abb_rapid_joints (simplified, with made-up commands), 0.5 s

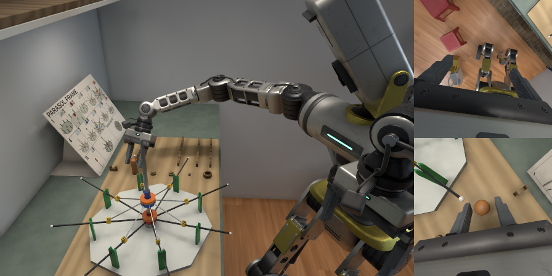R joints 71 70 -90 53 131 -57 -74, 511 -517 63, 43 38 -82, 65 -76 0, 45. L joints 119 58 -82 129 124 -104 77, 282 199 322, 0 0 -100, 0 -100 0, 110. Torso joints 366. Base. Camera 650 372 701, -38 -77 -52, -90 43 3
T_ROB_R: MoveAbsJ [71.5,69.9,-90.3,53.5,130.9,-57.5,-73.7], v10, fine, tool0;
T_ROB_R: g_MoveTo 44.7;
T_ROB_L: MoveAbsJ [119.1,57.8,-82.0,128.9,123.5,-104.5,76.7], v10, fine, tool0;
T_ROB_L: g_MoveTo 110.0;
Set_torso [366.3];
Set_base [0.0,0.0,0.0];

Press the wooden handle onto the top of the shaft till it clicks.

T_ROB_R: MoveAbsJ [71.5,69.9,-90.2,53.5,130.8,-57.4,-73.6], v10, fine, tool0;
T_ROB_R: g_MoveTo 14.7;
